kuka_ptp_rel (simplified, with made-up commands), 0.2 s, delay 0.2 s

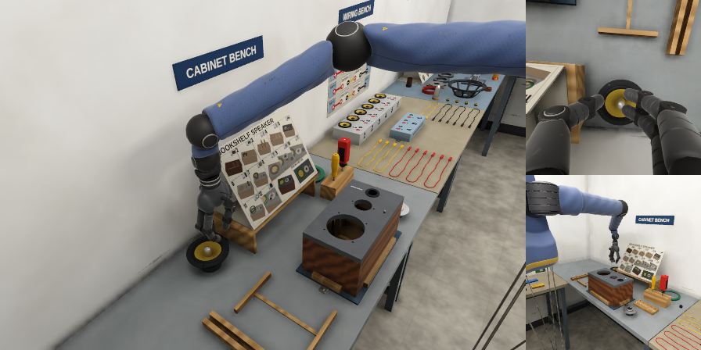R joints 91 5 -118 58 -67 15 68, 943 14 171, -1 0 -100, 20 98 0, 31, tips 0 -27 177, 15 26 178, -15 26 178. Torso joints 906. Base. Camera 437 629 890, 40 -73 -56, -90 -44 -6

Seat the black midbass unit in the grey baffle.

PTP_REL {A1 -2.63, A2 -3.04, A3 -1.85, A4 -7.55, A5 0.62, A6 2.33, A7 -3.04}
GRIP(30.7)
